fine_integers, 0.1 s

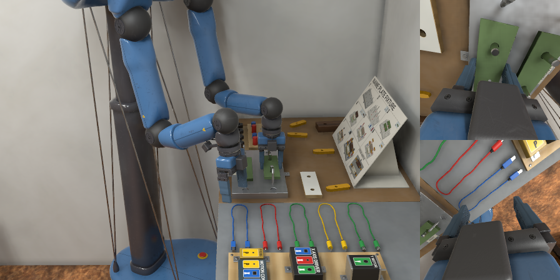R 475 -329 138, 13 -4 -99, -4 -100 4, 94. L 455 27 44, 0 0 -100, -91 -42 0, 55. Base. Camera 1046 -1546 964, -42 79 -44, 89 46 -3
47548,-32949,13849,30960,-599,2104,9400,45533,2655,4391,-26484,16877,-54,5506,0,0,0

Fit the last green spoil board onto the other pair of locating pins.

47535,-32956,13856,30960,-599,2104,9400,45549,2643,3872,-26484,16880,-60,4303,-4,-5,0
